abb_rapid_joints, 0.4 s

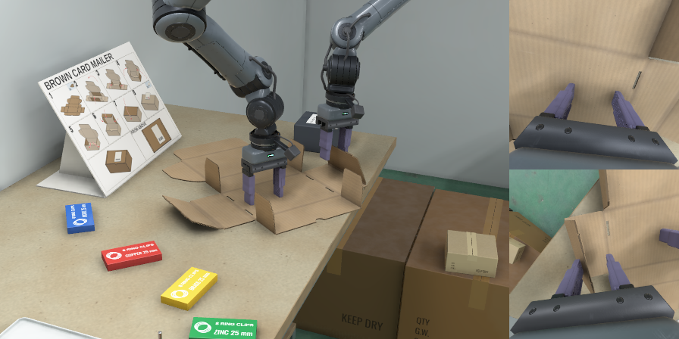R joints 57 32 -112 90 -47 -26 142, 345 -158 874, 0 6 -100, 1 100 6, 44. L joints 48 10 -108 67 -50 -27 143, 338 49 815, 0 0 -100, 0 100 0, 70. Torso joints 659. Base. Camera -870 853 1517, 77 -50 -40, -54 -84 1
T_ROB_R: MoveAbsJ [57.2,32.3,-111.5,90.3,-46.7,-25.5,142.4], vmax, fine, tool0;
T_ROB_R: g_MoveTo 44.5;
T_ROB_L: MoveAbsJ [48.5,10.1,-108.5,67.0,-49.6,-27.5,143.3], vmax, fine, tool0;
T_ROB_L: g_MoveTo 69.6;
Set_torso [659.5];
Set_base [0.0,0.0,0.0];

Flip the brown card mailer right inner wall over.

T_ROB_R: MoveAbsJ [53.7,31.6,-110.9,86.2,-38.4,-21.5,136.4], vmax, fine, tool0;
T_ROB_R: g_MoveTo 44.2;
T_ROB_L: MoveAbsJ [47.8,9.4,-108.9,65.0,-48.1,-26.9,142.3], vmax, fine, tool0;
T_ROB_L: g_MoveTo 69.7;
Set_torso [658.4];
Set_base [0.0,0.1,0.0];
